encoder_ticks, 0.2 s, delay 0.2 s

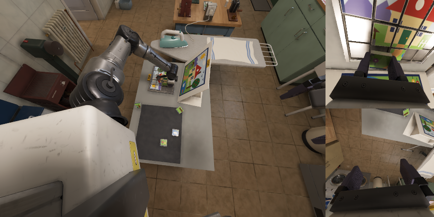R joints 118 8 -94 80 -63 95 -108, 499 43 589, 0 0 -100, 0 100 0, 94. L joints 37 73 -80 88 61 -49 5, 378 549 49, 7 14 -99, 40 90 16, 45. Torso joints 550. Base. Head 75 69. Camera 175 54 813, 9 35 -93, 97 -26 0
3386,2141,980,2959,1330,3127,821,94,2473,2873,1136,3054,2745,1485,2102,45,550,0,0,2048,2901,2829

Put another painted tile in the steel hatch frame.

3386,2141,980,2959,1330,3127,821,94,2471,2870,1136,3049,2744,1488,2101,36,550,0,0,2048,2901,2829
